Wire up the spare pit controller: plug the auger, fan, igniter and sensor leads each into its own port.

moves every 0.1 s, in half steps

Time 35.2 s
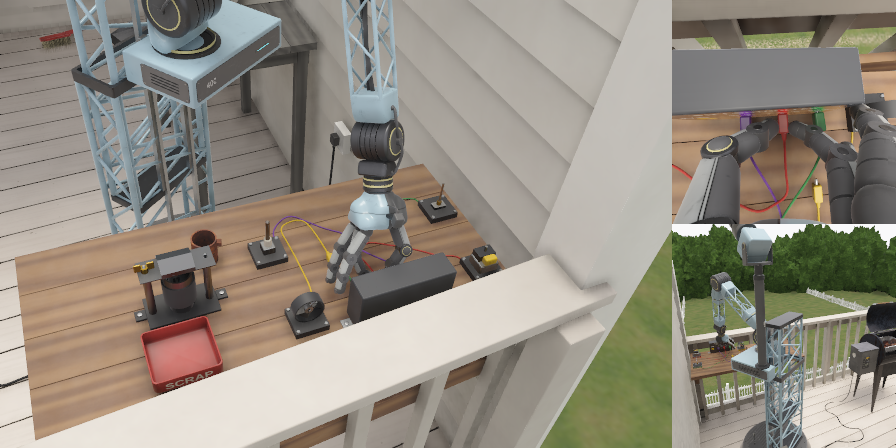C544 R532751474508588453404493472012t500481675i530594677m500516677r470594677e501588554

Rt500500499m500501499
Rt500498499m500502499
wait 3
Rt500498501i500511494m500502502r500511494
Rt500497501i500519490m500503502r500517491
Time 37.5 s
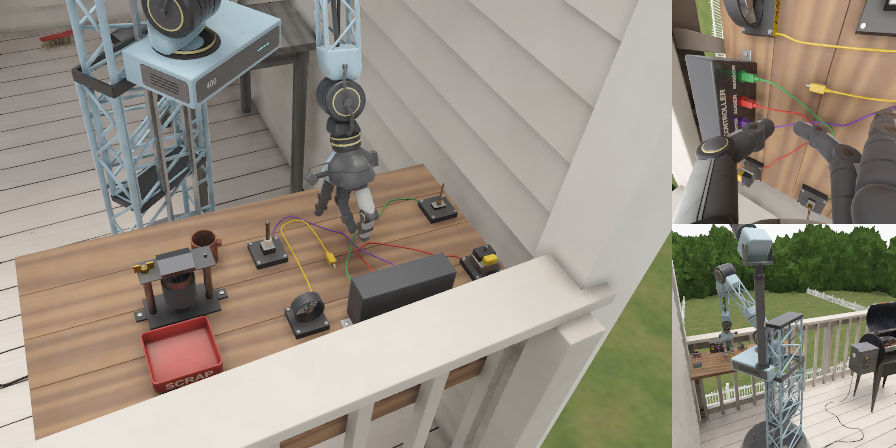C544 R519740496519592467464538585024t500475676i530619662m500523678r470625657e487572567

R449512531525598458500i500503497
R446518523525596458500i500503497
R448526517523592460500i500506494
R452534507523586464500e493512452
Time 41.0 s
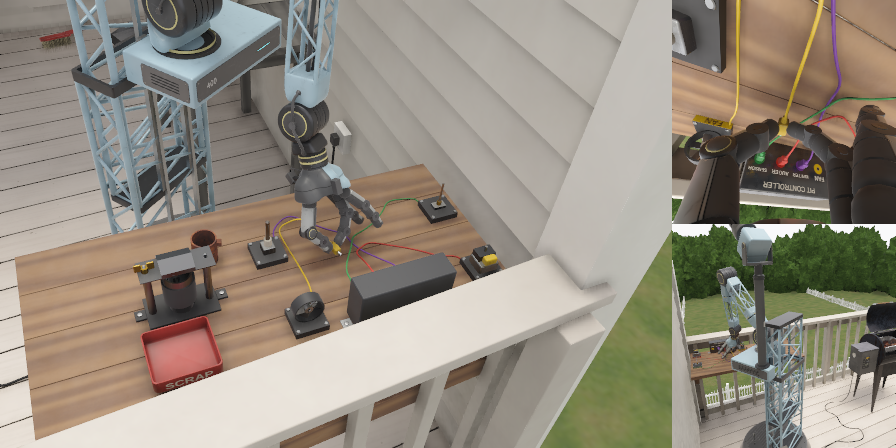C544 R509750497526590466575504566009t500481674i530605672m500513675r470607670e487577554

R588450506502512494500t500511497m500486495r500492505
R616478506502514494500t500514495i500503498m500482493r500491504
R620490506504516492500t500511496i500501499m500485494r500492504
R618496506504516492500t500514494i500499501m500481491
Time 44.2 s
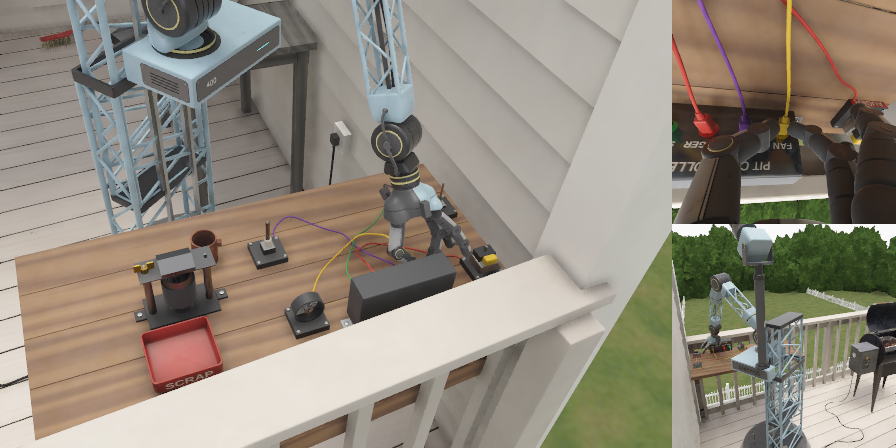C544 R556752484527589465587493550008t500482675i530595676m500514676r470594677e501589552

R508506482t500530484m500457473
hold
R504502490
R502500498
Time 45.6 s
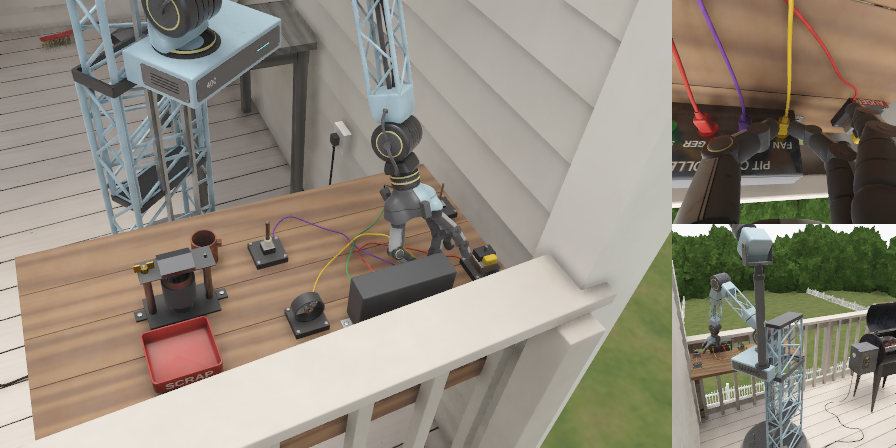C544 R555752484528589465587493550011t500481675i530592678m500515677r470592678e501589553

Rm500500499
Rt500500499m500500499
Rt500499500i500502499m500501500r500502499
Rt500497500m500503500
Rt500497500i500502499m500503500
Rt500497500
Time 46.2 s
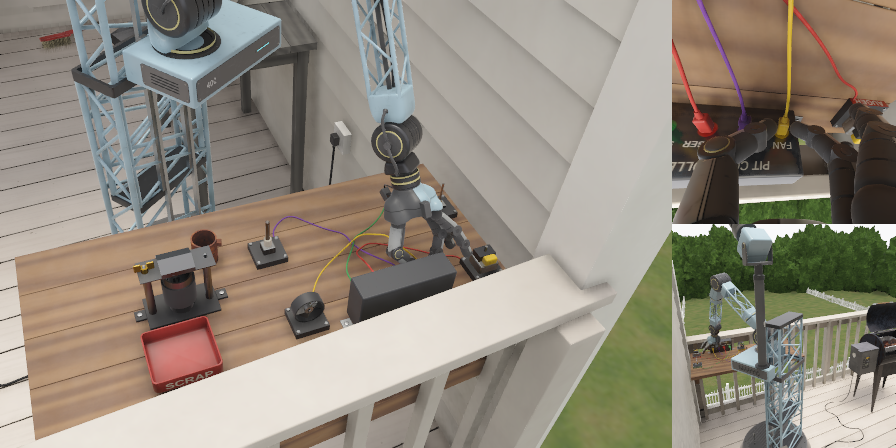C544 R556752484528589465587493550018t500478675i530594677m500519676r470594677e501589553

Ri500511494m500502501r500511495
Ri500517491m500503501r500519490
Rt500498501i500517491r500520488
Ri500516489m500502501r500516489
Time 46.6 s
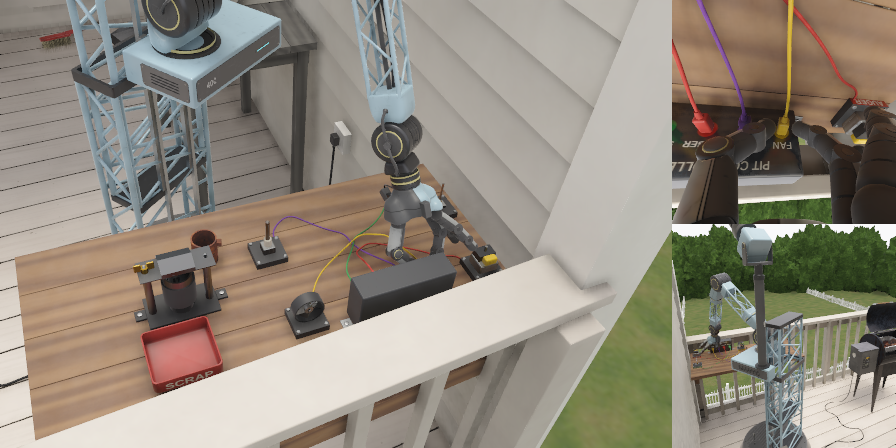C544 R556752484528589465587493550022t500476675i530611668m500521677r470612667e501589553

Ri500514489m500502501r500514490
R498492502i500512491r500510492
R494480506r500507495
R488460516i500504497
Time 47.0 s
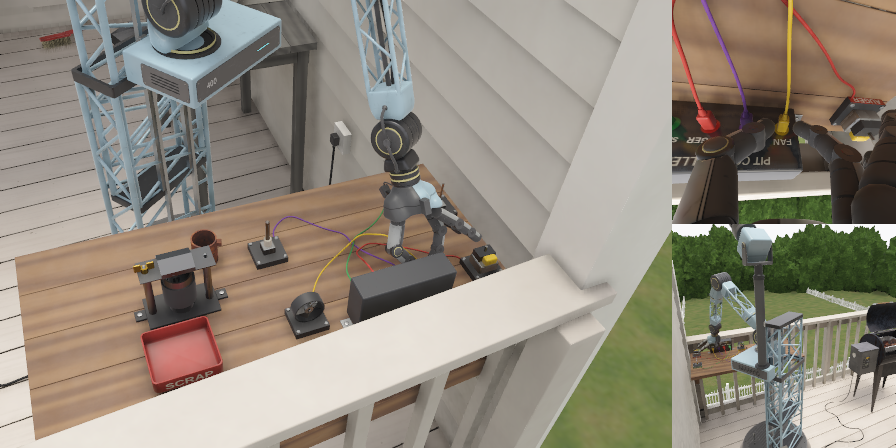C544 R555750485528589465587493550024t500475676i530624658m500523678r470623658e500588554

R484440526
R483424534r500501499
R483416536
R487418534t500496500m500504500
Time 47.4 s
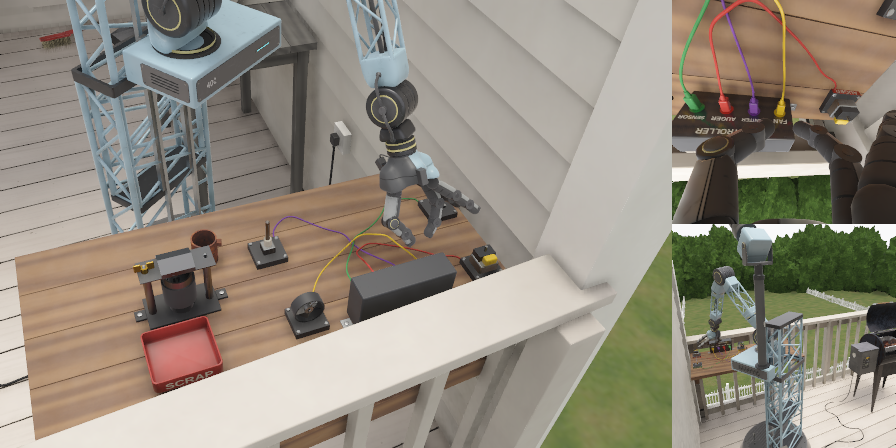C544 R551734491528589464586493550024t500475676i530625657m500523678r470625657e492577561

R489426534t500493500m500507500
R493442528t500492500m500507500
R496460520m500505500
R498478510t500497500
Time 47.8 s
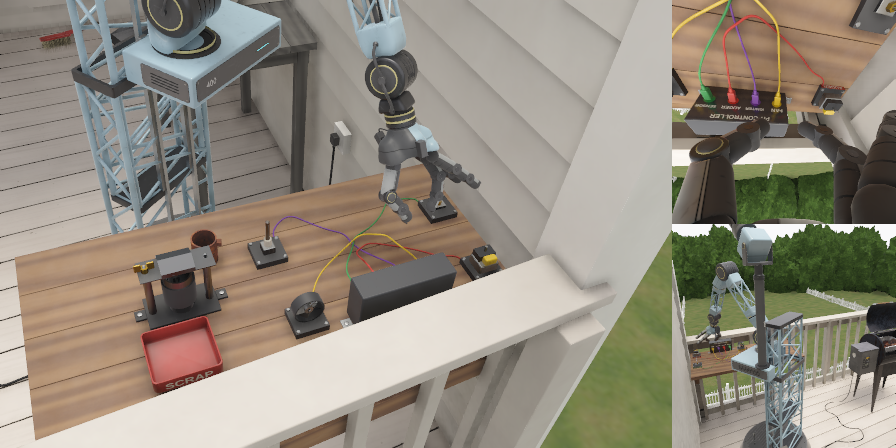C544 R550724496528589465586493550039t500468676i530625657m500530678r470625657e484568569

hold
hold
R500500500
hold
R498500498t500502500m500498500
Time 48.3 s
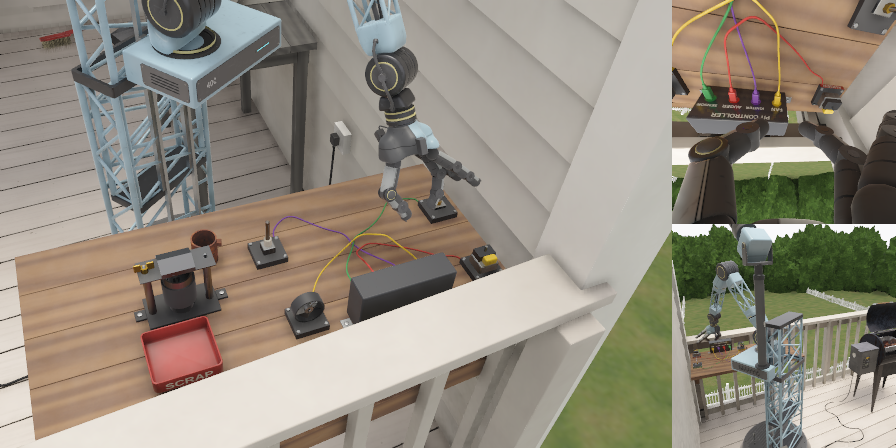C544 R550723496528589465587493550040t500467676i530625657m500530678r470625657e483568570

R486506492t500505500m500495500
R470512483
R447518469500498500500t500505500m500495500
R429524459500496500500t500504499m500494499r500499501
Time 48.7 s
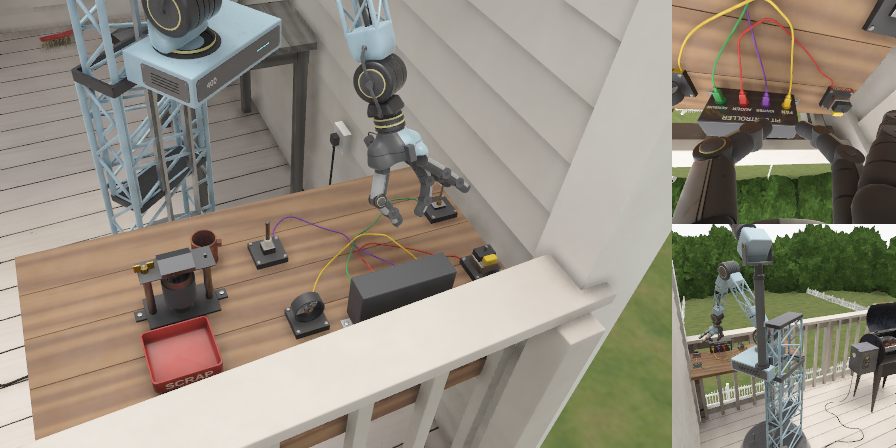C544 R543726492528589465586493550030t500472676i530625657m500525678r470625657e481568566

R419528452498494500500t500501500m500499500r500500501
R417530452500494500500t500504499m500495499
R417530452500494500500t500514495i500497503m500480492r500495504
R411534448500494500500t500501500i500500499m500498500r500499500e457510431
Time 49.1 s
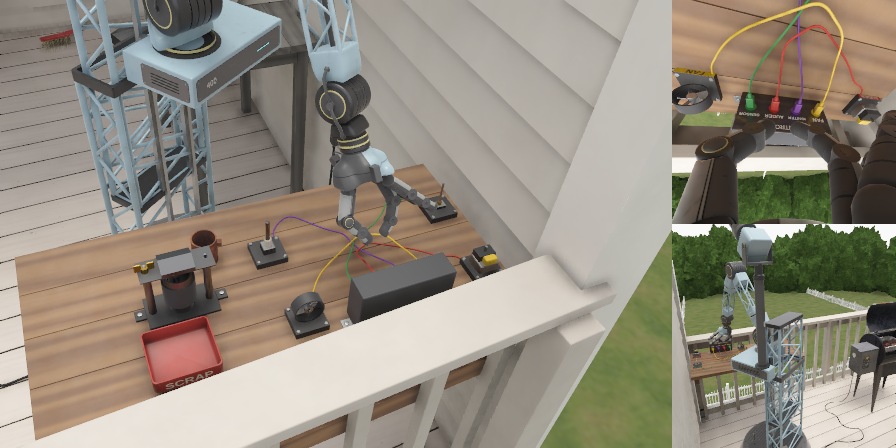C544 R526732483529589466584493554011t500479674i530624658m500514674r470621660e472568553

R419540448500494500500i500500499m500504502r500502498
R439548453500494500500i500502498r500503497
R463548459500496500500
R486540474r500505496
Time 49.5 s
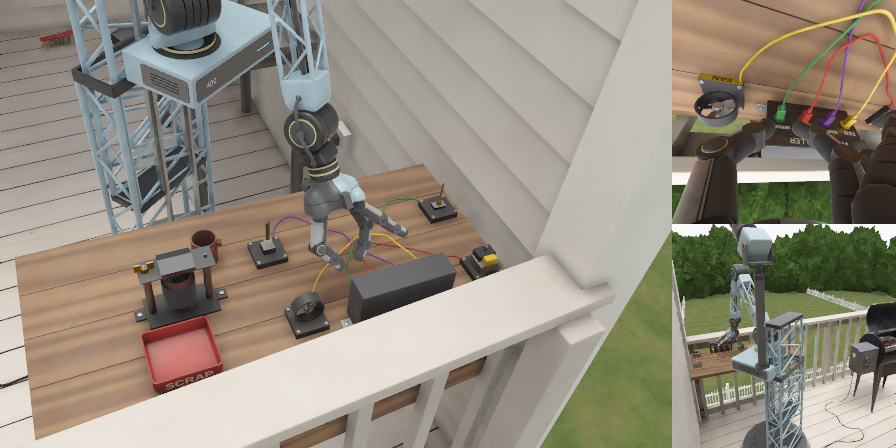C544 R515741474531589467582493557023t500475675i530625656m500522678r470618663e468573540

R502524488r500505496
R504510496498500500500m500501500
Rr500504496
hold
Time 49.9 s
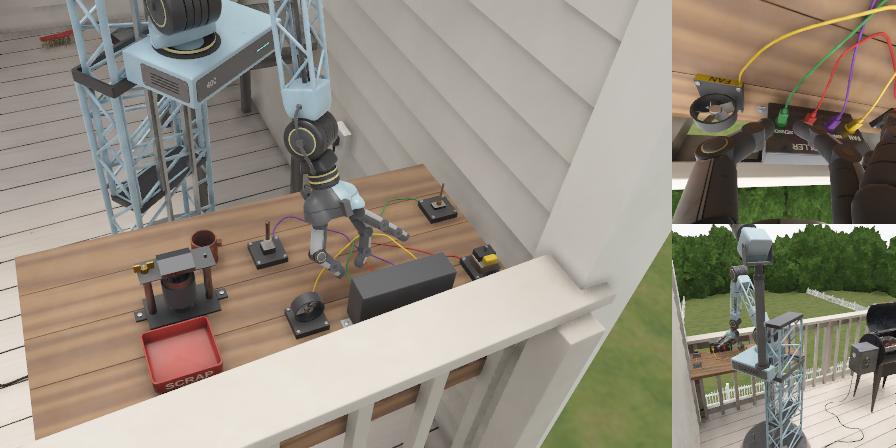C544 R516743473531589466582493557024t500475675i530625657m500523678r470623658e470576537

hold
R502504498
R504512496
R510524492
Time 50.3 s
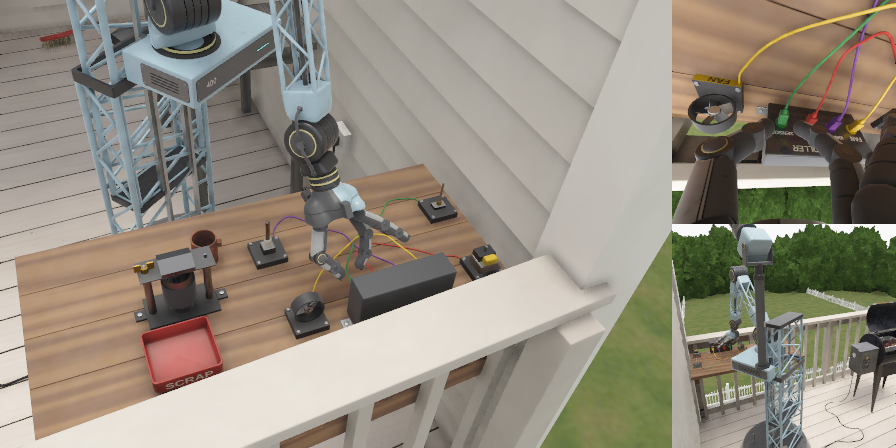C544 R516745472531589466582493557025t500475675i530625657m500523678r470624657e471577537

R512532488
R512536488
R510532488
R508522492500498500500
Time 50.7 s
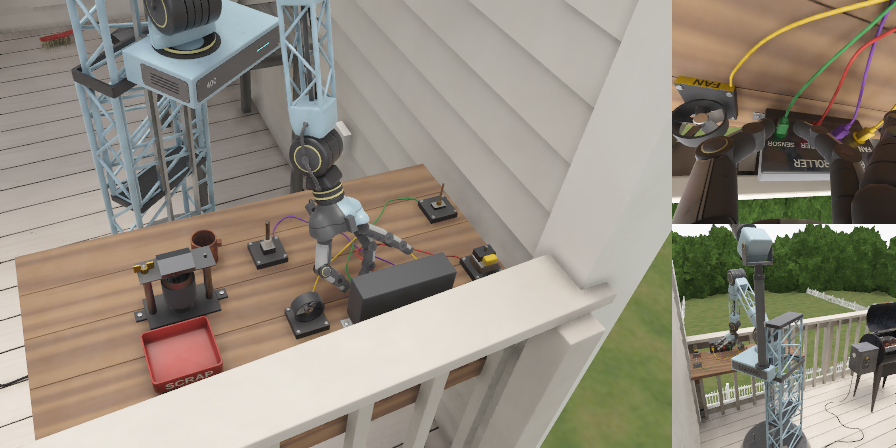C544 R519751470531589466582493557025t500475675i530625657m500523678r470624657e476582533

R506514494
hold
hold
R500500500
hold
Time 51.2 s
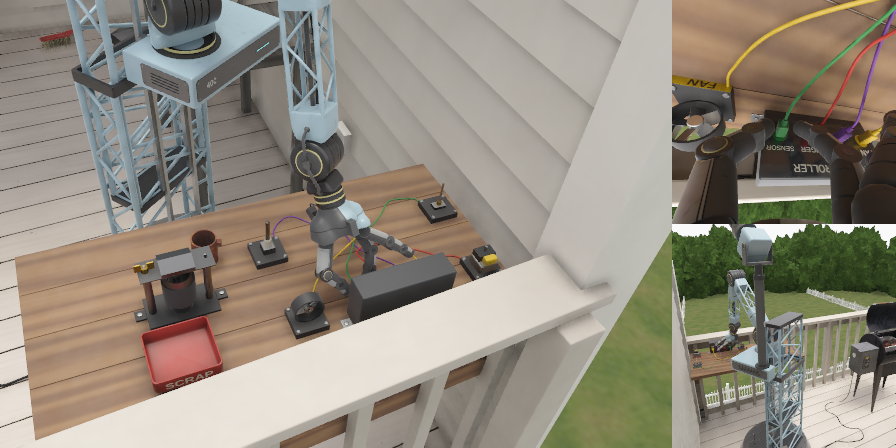C544 R519753470531589467581493558025t500475675i530625657m500523678r470624657e477584532

hold
Rt500502501m500497500
Rt500503499i500499501m500494498r500499501
Rt500513495i500494505m500478491r500495505
Rt500502500i500500501m500499500r500501500
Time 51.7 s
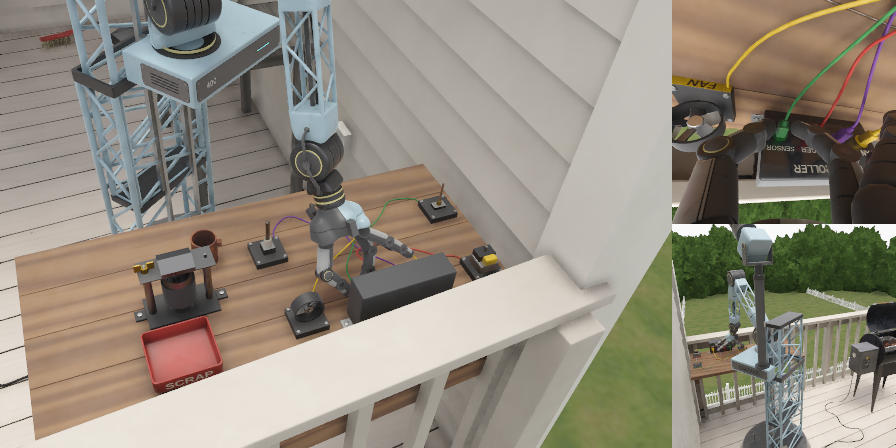C544 R519753469531589467581493558015t500478675i530624658m500516676r470624658e477584532

Rt500502501i500501499m500504502r500501499
Rt500505499i500501499m500491498r500501499
Rt500518492i500494505m500471486r500497503
Rt500530484i500492506m500455472r500494505
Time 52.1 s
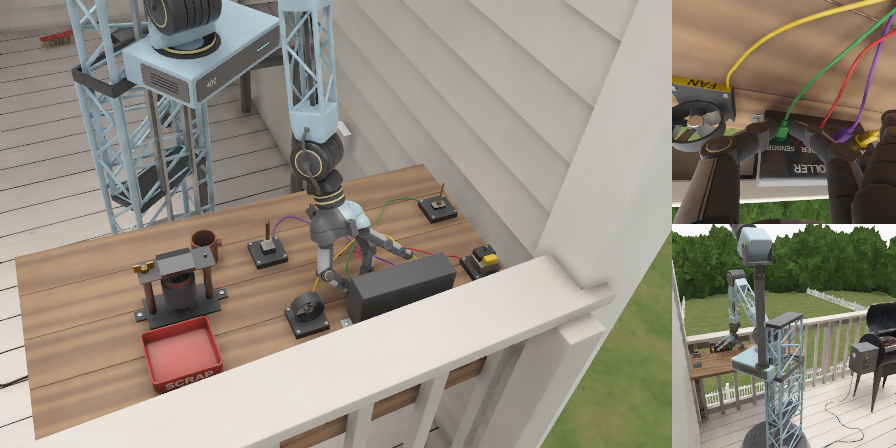C544 R519753469531589467581493558010t500481675i530622659m500514677r470621660e477584532

Ri500492506m500458473r500491507
Rt500529485i500492506m500458474r500491507
R500500498i500492505r500492506
R502500492i500492505r500493505
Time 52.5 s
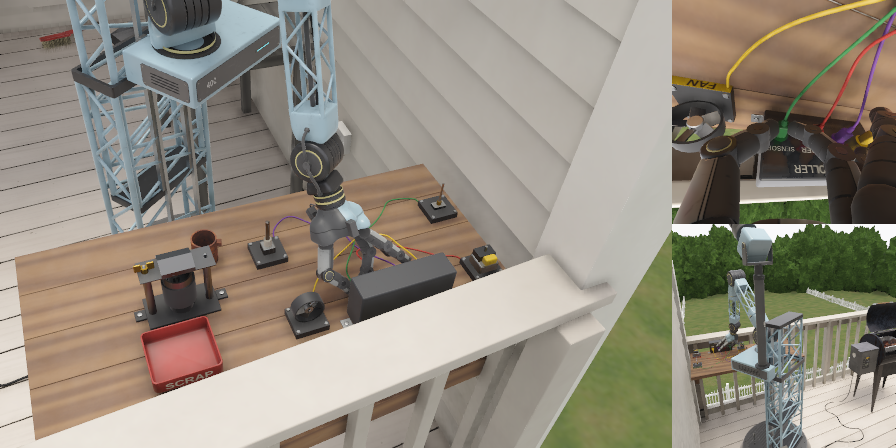C544 R519753469531589467581493558008t500482674i530612666m500514676r470612667e477584532

R504502488i500492505r500496503
R508504482i500492505m500458473
R508504480i500492504
R508502482i500492504m500457473
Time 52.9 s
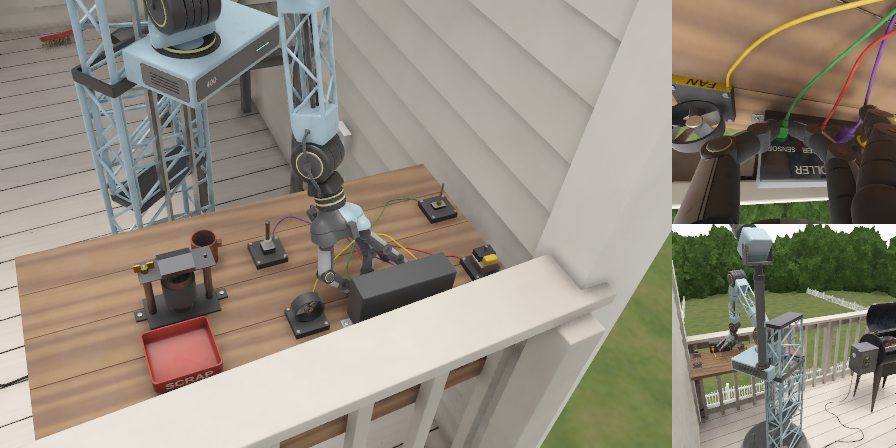C544 R519753469531589467581493558008t500483673i530603672m500514676r470608670e477585531

R506502486i500492504
R504500496
R500498500
R500496504
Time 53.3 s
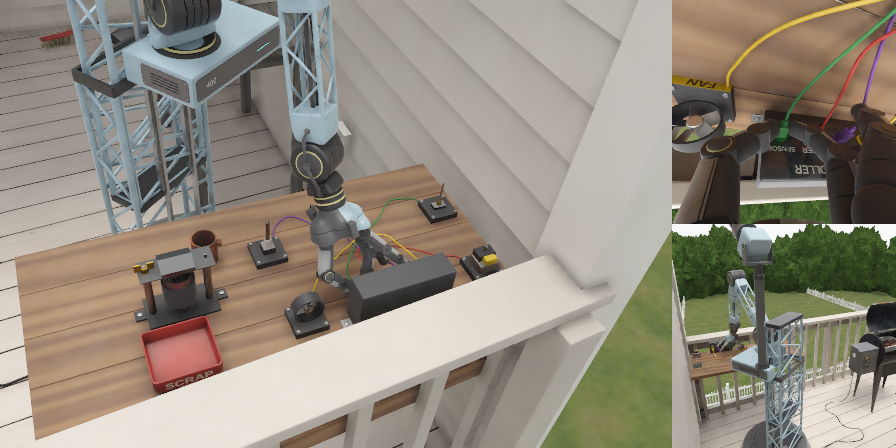C544 R519753469531589467581493558008t500483673i530595676m500514676r470608670e477584531

R498496504
hold
hold
R498498502500500500500t500525488i500503499m500461477r500501499
R500498502t500513495i500514493m500478490r500506496
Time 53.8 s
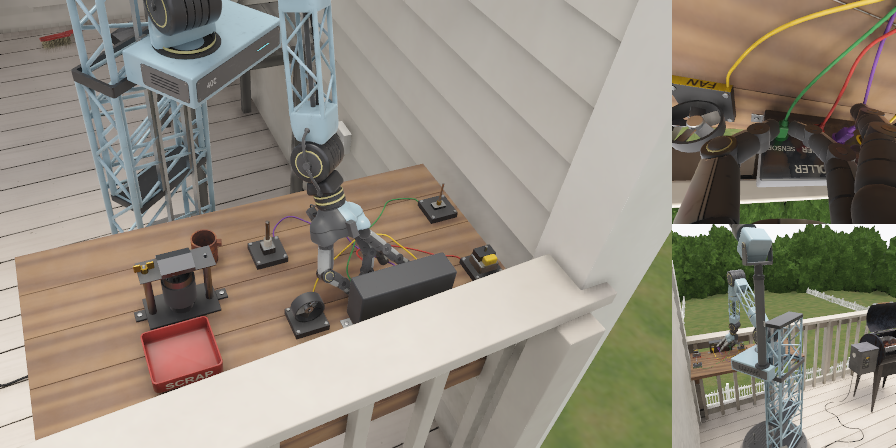C544 R519753469531589467582493557008t500483674i530596675m500514676r470608671e478584532

Rt500498501i500521488m500500499r500510493
Rt500492502i500516490m500509502r500511491
R500498500t500492502i500516489m500510502r500507494
Rt500492502i500512490m500510502r500508493
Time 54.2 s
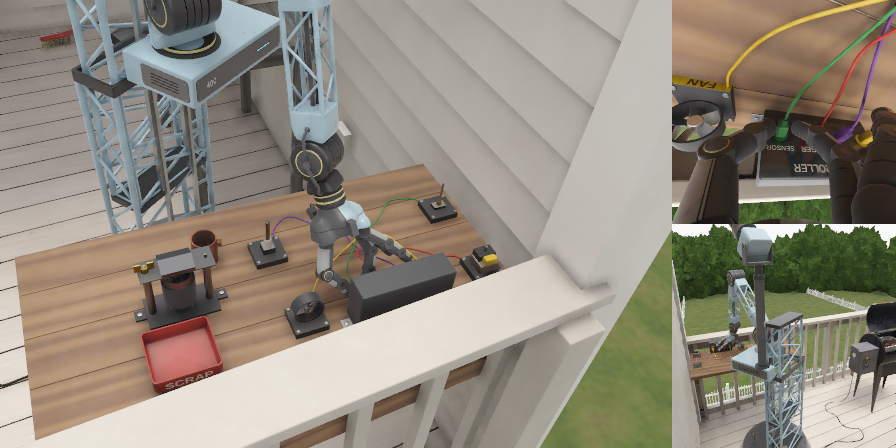C544 R519753469531589467581493558022t500476676i530618662m500522678r470617663e477584532

Rt500496501m500504501r500508493
Rt500499500m500501500
Ri500503497m500498500
Ri500503497
Rt500501500i500503497
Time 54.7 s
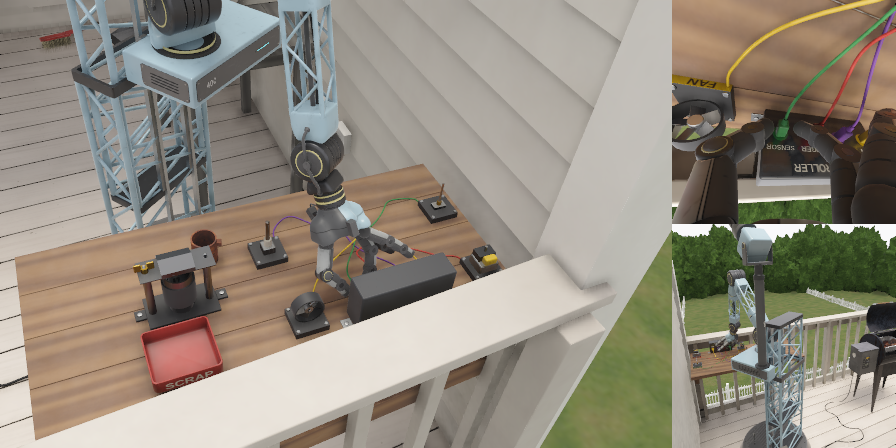C544 R519753469531589467581493558026t500474676i530618662m500523678r470624657e477584532

hold
R498492502i500503497
R494480506i500503497
R488460516
R482442526i500505496
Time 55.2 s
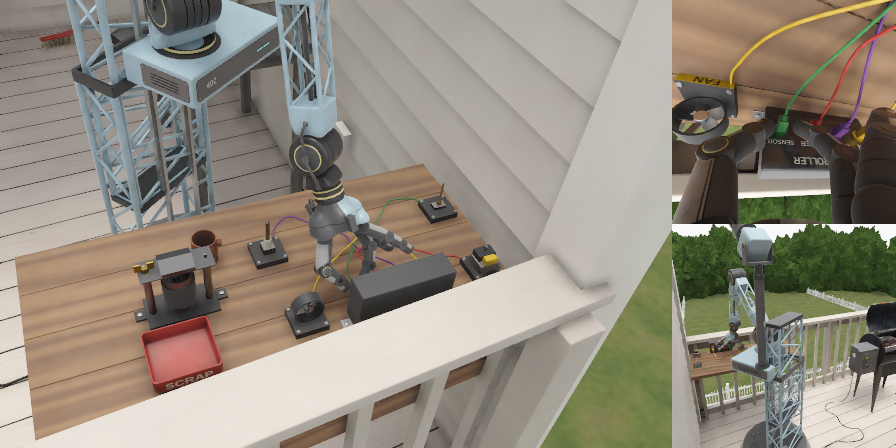C544 R518749470531589466581493558025t500475676i530616665m500523678r470624657e475581534

R479424532
R483416536
R487418536t500497500i500505496m500503500
R491428536t500494500i500505496m500506500
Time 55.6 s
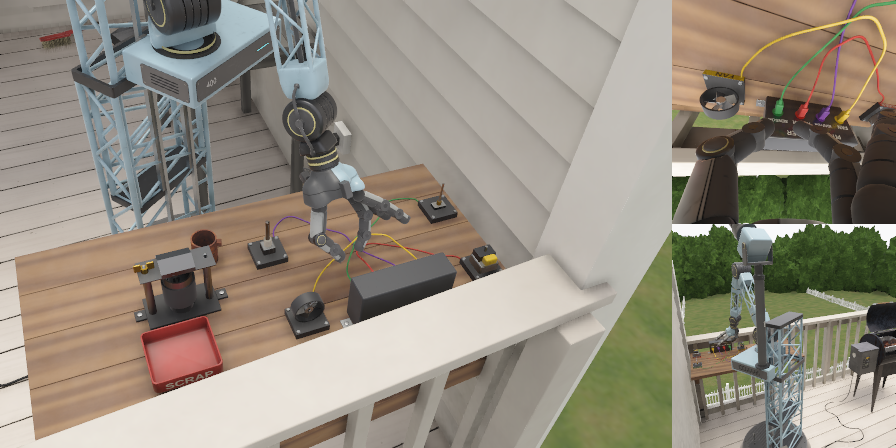C544 R515733477531589466581493558025t500475676i530621660m500523678r470624657e463568544

R493442528t500493500m500507500
R498460520t500494500
R500476510
hold
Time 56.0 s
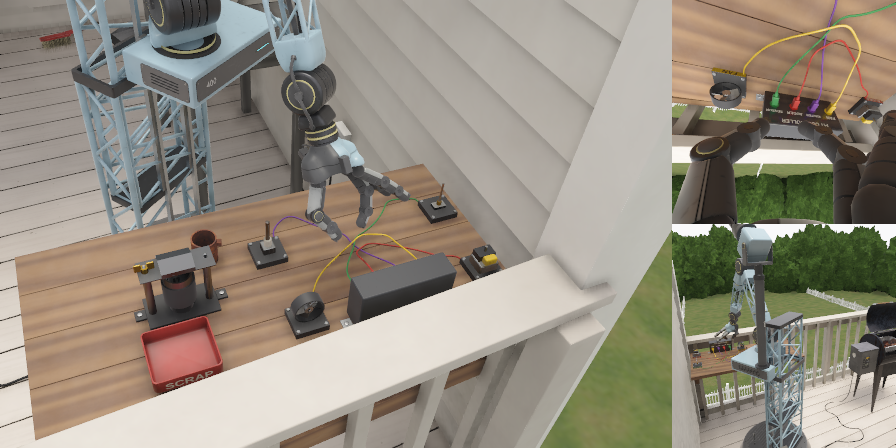C544 R514724482531589466582493558038t500468676i530625657m500530679r470624657e456562550

R500498502
hold
hold
hold
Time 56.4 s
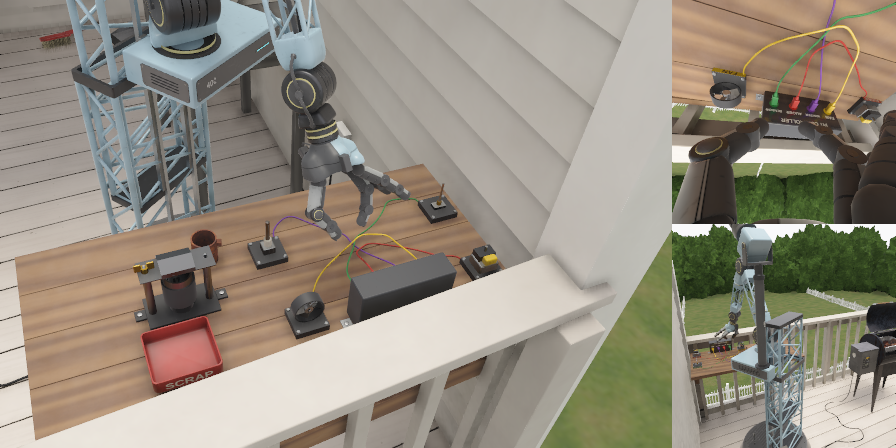C544 R514724482531589467581493558040t500467676i530625657m500530679r470624657e455562550

hold
hold
hold
hold
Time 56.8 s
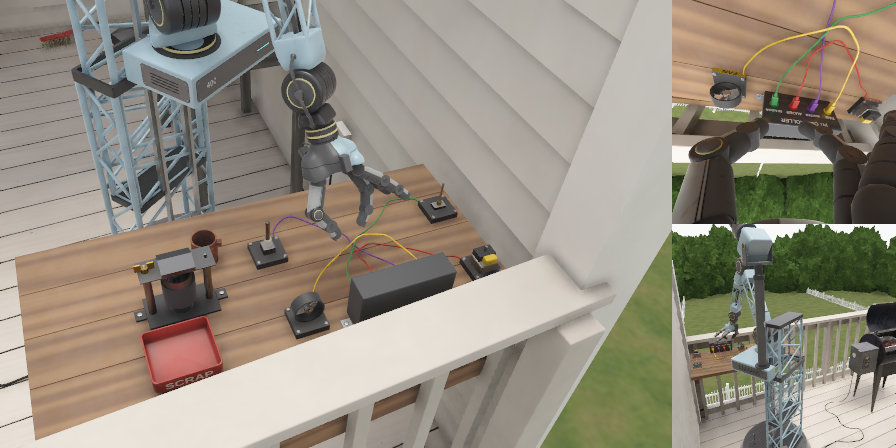C544 R514724482531589467581493558040t500467676i530625657m500530679r470624657e455562550

done
